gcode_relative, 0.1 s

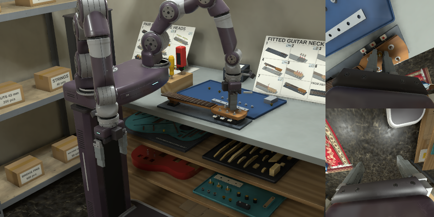R 301 -338 86, 0 0 -100, 0 100 0, 94. L 388 305 66, -1 0 -100, 72 -70 -1, 19. Base. Camera 1237 -1153 767, -60 70 -39, 77 64 -5

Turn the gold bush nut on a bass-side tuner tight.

T2 G91 G1 X-0.2 Y0.0 Z-0.4 A0.2 B0.0 C12.5 S18.6
